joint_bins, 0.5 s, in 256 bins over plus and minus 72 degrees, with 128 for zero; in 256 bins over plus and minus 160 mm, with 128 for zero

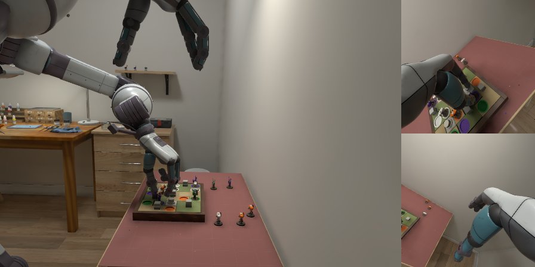R joints 83 43 -27 123 54 -114 45, 653 -234 1214, 0 0 -100, 100 0 0, 119, tips 21 -14 152, 30 130 154, 6 130 155. L joints 87 44 -87 120 34 -67 65, 624 32 849, -2 -2 -100, -94 34 1, 10, tips 22 -37 153, 23 -80 155, 9 -54 93. Torso joints 473. Base. Camera 726 -764 1181, 1 98 -19, 100 -1 3

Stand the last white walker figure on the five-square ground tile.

128 128 128 128 128 128 128 255 128 128 128 128 128 128 128 128 128 132 131 129 130 133 128 126 20 128 128 128 128 128 128 128 128 128 128 128 128 128
